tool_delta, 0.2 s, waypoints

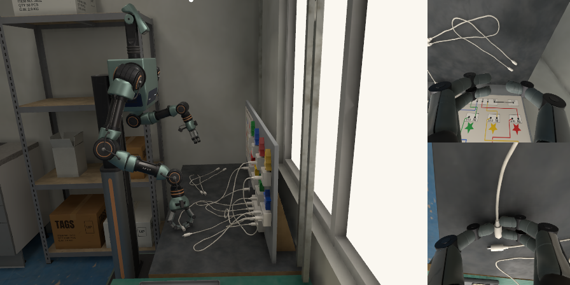R -162 737 1232, 12 97 -23, 90 0 44, 9, tips 0 -16 130, 12 9 130, -12 12 131. L -113 520 1879, 37 93 0, 1 0 100, 22, tips 0 20 129, 12 -19 131, -12 -19 130. Base. Camera 740, -1 27 96, 100 3 0

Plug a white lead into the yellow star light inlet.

R500498502500500500499t500501500i500501501m500499500 L500500500500500500499t500501500i500500500m500500500 B500500500
